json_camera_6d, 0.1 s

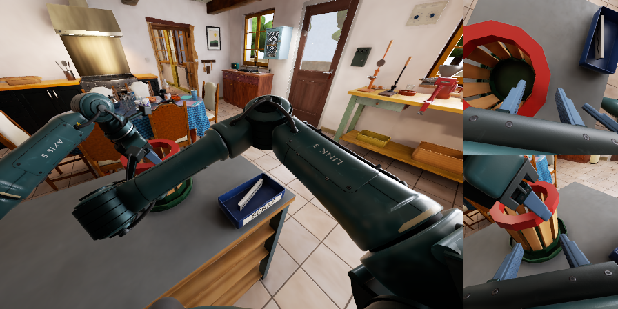R -226 74 436, -19 -5 98, 98 -12 19, 65. L -243 17 502, 31 58 75, 69 41 -60, 53. Base. Camera 491, 0 -83 -56
{"right": {"position": [-0.226, 0.074, 0.436], "rotation": [-0.107, -0.992, -0.073, 0.975, -0.119, 0.186], "gripper": 0.065}, "left": {"position": [-0.243, 0.017, 0.502], "rotation": [0.658, -0.703, 0.269, 0.685, 0.411, -0.601], "gripper": 0.053}, "base": [0.000, 0.000, 0.000]}

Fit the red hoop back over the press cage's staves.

{"right": {"position": [-0.226, 0.074, 0.436], "rotation": [-0.107, -0.992, -0.072, 0.976, -0.118, 0.185], "gripper": 0.065}, "left": {"position": [-0.253, -0.002, 0.477], "rotation": [0.658, -0.703, 0.270, 0.686, 0.410, -0.601], "gripper": 0.065}, "base": [0.000, 0.000, 0.000]}
